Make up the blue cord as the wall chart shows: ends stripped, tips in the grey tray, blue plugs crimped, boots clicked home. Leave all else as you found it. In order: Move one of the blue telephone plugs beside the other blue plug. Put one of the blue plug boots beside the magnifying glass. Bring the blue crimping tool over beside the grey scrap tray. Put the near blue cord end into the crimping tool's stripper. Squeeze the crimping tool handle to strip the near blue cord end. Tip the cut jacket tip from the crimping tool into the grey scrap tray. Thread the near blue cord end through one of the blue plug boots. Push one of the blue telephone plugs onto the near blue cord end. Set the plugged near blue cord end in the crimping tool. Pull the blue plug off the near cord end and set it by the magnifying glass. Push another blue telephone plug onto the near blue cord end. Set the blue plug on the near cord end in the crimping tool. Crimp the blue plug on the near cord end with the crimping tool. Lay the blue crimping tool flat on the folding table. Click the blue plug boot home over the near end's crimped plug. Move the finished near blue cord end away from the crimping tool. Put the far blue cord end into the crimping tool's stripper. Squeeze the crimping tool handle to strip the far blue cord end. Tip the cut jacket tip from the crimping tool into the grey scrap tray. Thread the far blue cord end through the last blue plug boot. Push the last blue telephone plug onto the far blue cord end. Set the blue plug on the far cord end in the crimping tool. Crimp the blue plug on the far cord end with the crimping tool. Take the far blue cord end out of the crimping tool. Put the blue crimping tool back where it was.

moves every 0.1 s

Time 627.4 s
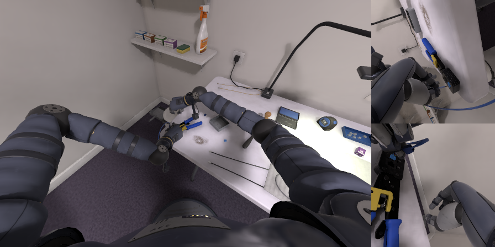C552 R485635382491593535400492495003t515533624i516560625m506544574r490540566l479539559e572589316 L480630349459543580409488460000t515462624i517449625m507455563r490457556l478458550e408565308 E494552

hold
L500500499
hold
hold
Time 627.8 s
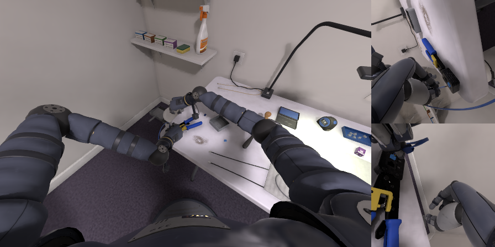C552 R485635382491593535400492495003t515533624i516560625m506544574r490540566l479539559e572589316 L480630348459543580409488460000t515462624i517449625m507455563r490457556l478458550e408565308 E494552

L499500499502500496500
L497500499505500492500
L496500499506500490500
L497501498505500490500
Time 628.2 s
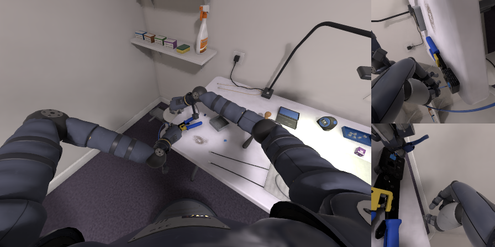C552 R485635382491593535400492495003t515533624i516560625m506544574r490540566l479539559e572589316 L479630348463543583409500459000t515462624i517449625m507455563r490457556l478458550e405568305 E494552

L498501498505500490500e492509493
L498500499506500491500
L498500499504500494500
hold
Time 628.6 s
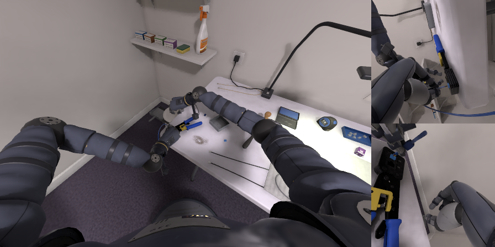C552 R485635382491593535400492495003t515533624i516560625m506544574r490540566l479539559e572589316 L478631348468541585410514460000t515462624i517449625m507455563r490457556l478458550e402572302 E494552

hold
hold
hold
hold
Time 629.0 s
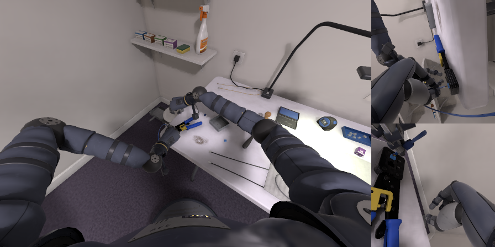C552 R485635382491593535400492495003t515533624i516560625m506544574r490540566l479539559e572590316 L478631348469541586409514460000t515462624i517449625m507455563r490457556l478458550e402572302 E494552

hold
hold
hold
hold
